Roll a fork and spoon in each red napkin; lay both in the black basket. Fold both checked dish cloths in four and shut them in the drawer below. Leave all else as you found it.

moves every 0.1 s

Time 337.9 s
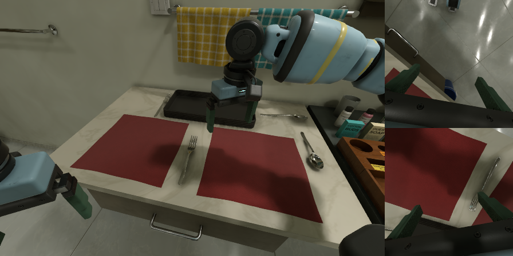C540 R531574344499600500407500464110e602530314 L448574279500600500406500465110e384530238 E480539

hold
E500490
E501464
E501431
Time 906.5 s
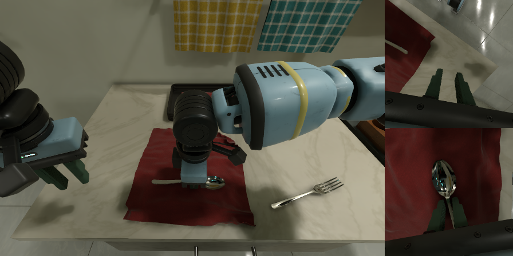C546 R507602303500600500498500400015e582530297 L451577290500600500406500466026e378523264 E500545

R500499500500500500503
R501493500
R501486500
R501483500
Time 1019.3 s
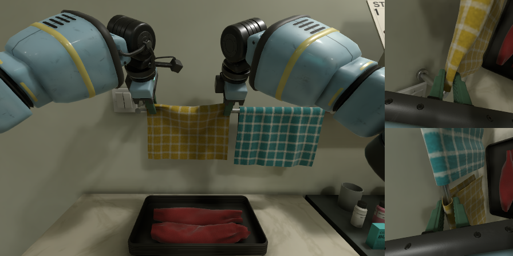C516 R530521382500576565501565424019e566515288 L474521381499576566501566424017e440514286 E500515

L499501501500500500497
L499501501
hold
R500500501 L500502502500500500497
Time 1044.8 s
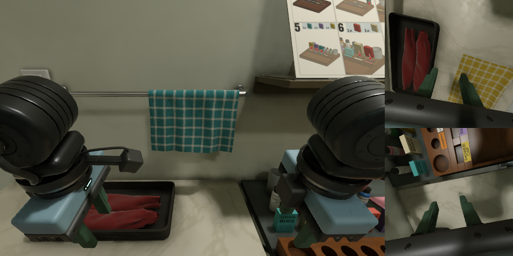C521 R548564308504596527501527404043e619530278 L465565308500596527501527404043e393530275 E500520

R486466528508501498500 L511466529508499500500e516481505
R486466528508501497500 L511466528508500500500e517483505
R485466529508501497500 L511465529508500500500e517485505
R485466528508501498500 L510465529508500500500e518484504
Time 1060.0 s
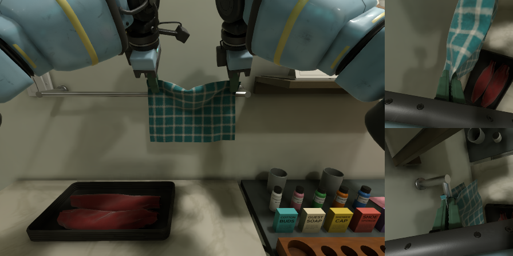C521 R533515374512581558501558418003e562510286 L478517373499582558501558418003e443510285 E500520

hold
hold
hold
hold
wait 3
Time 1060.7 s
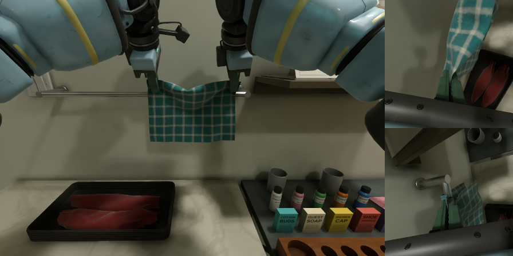C521 R533515374512581558501558418003e563510286 L478517373499582558501558418003e443510285 E500520

hold
hold
hold
hold
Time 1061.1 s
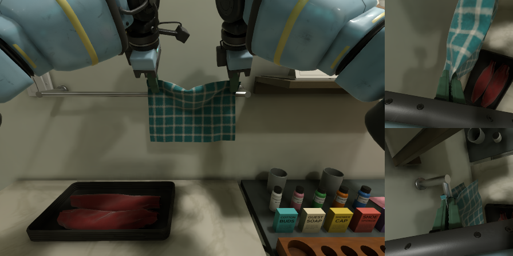C521 R533515374512581558501558418003e563510286 L478517373499582558501558418003e443510285 E500520

hold
R500497495500500500500 L498494494501500500500
R501491490501500499500e510491496 L497487489502500500500
R501487488 L496483486502500500500
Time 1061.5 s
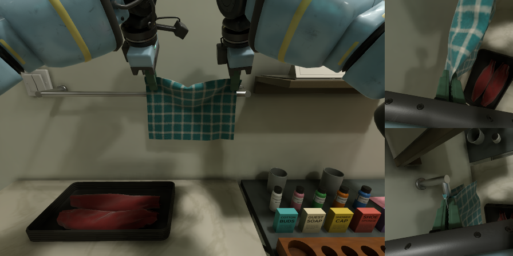C521 R533513371513580558502559419003e565508285 L478514371499581559501559419003e440509284 E500520

R500486487502500500500 L496483485502500500500
R500484483503500500500 L497483483502500500500
R501481480503501500500 L499482480503500500500
R501479477503501500500 L501481477503500500500
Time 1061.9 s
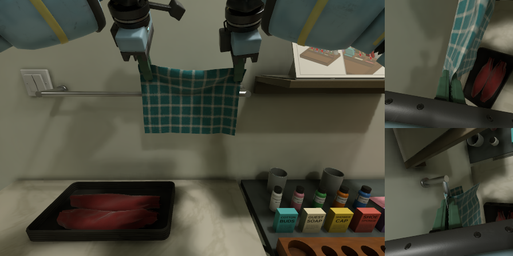C521 R533506364514578561502562421003e571504282 L477506363499579562501562421003e434505281 E500520

R500481477503500500500 L500480476503500500500
R500486478502499501500 L500486478502500500500
R501491480502499501500 L500492480502500500500
R500494480501499501500 L499495480
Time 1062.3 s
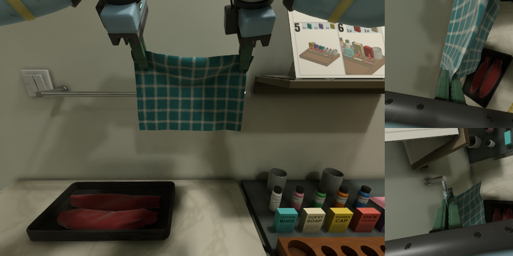C521 R534500355512575565502565424003e578501279 L477500354499576565501565424003e429502278 E500520

R499494479501499501500e515494492 L499494479501500500500
R500494479501499501500 L500493479502500500500
R501494479501499502500 L501495479
R500502480499499502500 L500502480498500500500
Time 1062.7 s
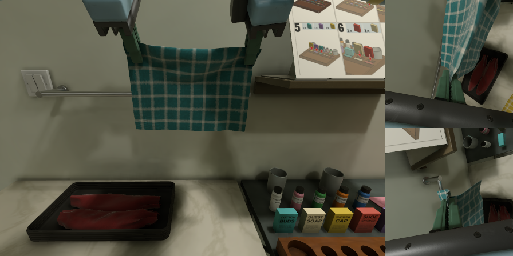C521 R534497346510574566501566425003e584499277 L477497345499574567501567426003e424501275 E500520

R500509481496498502500 L500510480496500500500
R500513480495498502500 L499513480495500500500
R500513479495498502500 L500513480495500500500
R500513479495498502500 L500513479495500501500
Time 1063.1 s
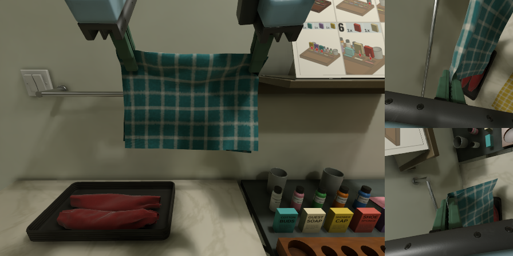C521 R534502337506578562502562421003e591501276 L477502336499578562501562422003e419501274 E500520

R500514481495498503500 L500514480495500500500
R500520486493499503500e511507501 L500520486493500500500
R500527492491499502500e508509504 L500527493491500500500
R500530495490499502500e507512507 L500530495490500500500
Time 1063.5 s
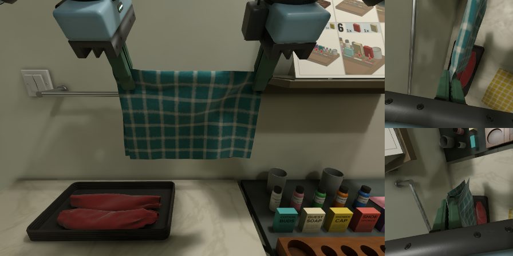C521 R534511330502584554501554416003e595504277 L477511329499584554501554416003e416504276 E500520

R499527496491499502500e506513507 L500528496491500500500
R500517497495499501500 L500517497
R500506498498499500500 L500505498498500500500
hold
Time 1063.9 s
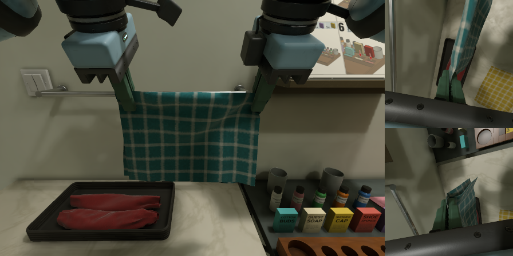C521 R534518329499589546502546411003e597508279 L477518328500588547501547412003e415508277 E500520

hold
hold
hold
hold
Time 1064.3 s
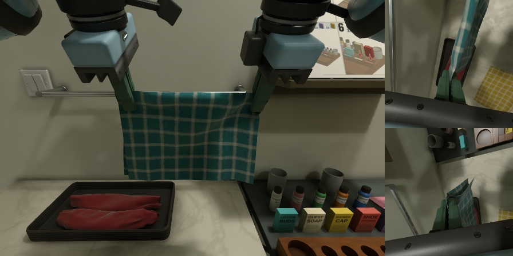C521 R534518329499589546502546411003e597508279 L477518328500588547501547412003e415508277 E500520

hold
hold
B498500500
B488500500
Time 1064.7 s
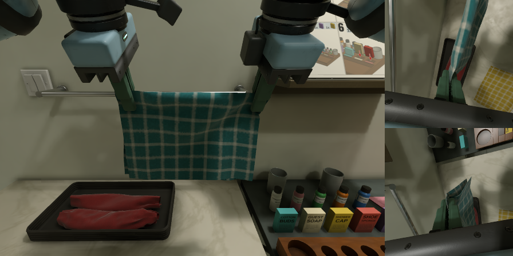C521 R534518329499589546502546411003e597508279 L477518328500588547501547412003e415507277 E500520

B472500501
B458500502
B451500502
B452500501
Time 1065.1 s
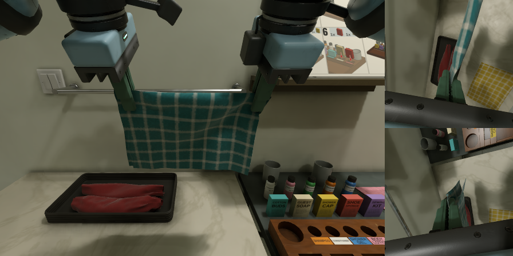C521 R534518329499589547502547412003e597508280 L477518328500588547501547412003e415508278 E500520

B461500501
B477500501
hold
hold
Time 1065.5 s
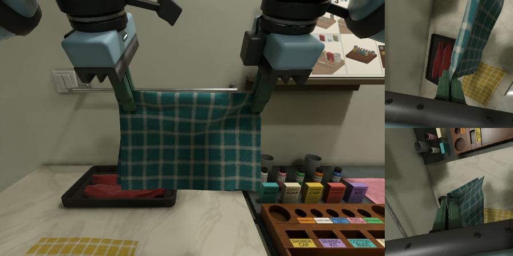C521 R534518329499588547502547412003e597508280 L477518328500588547501547412003e415508278 E500520

hold
L500500500
hold
hold
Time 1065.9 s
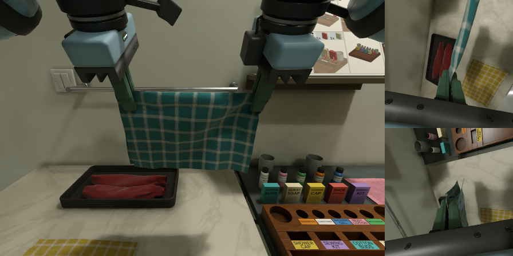C521 R534518329499589546502546411003e597508279 L477518328500588547501547412003e415508278 E500520

R500500501
hold
hold
hold
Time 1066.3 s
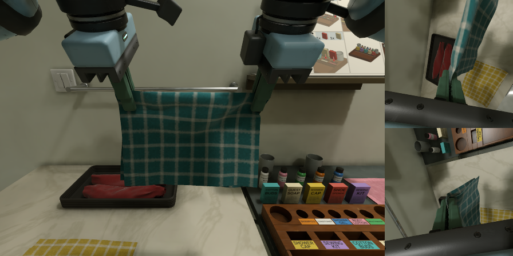C521 R534518329499589546502546411003e597508279 L477518328500588547501547412003e415508277 E500520

hold
E500502
E500519
E500547
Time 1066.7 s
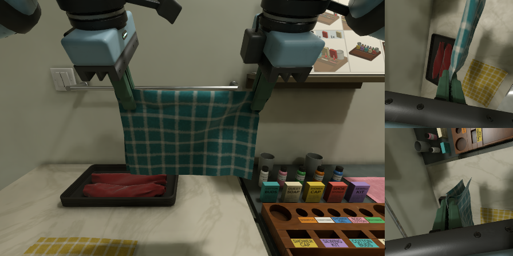C522 R534518329499589546502546411003e597507279 L477518328500588547501547412003e415507277 E500521

E500575
E500588
E500578
E500550
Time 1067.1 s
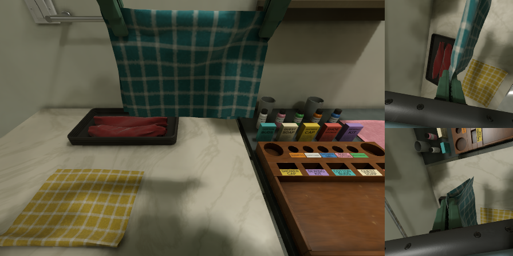C541 R534511330500589546501546411003e597501280 L478511330500588547501547412003e416501279 E500540

hold
hold
hold
hold
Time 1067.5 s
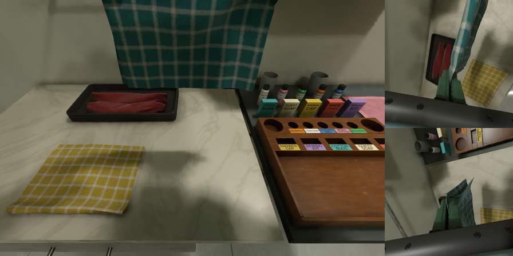C546 R534510331500589546501546411003e597499281 L478510330500588547501547412003e416499280 E500545

hold
hold
hold
hold
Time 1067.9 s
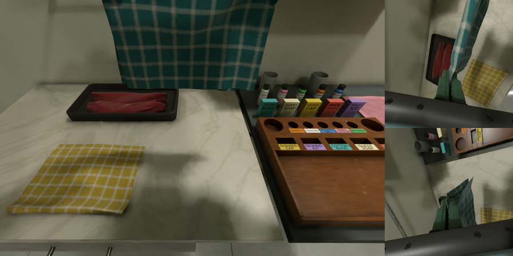C546 R534510331500589546501546411003e597499281 L478510330500588547501547412003e416499280 E500545

hold
R500517505497500500500 L500517506497500500500
R500533511494500500500 L500534511494500500500
R500541515492500500500 L500542515492500500500
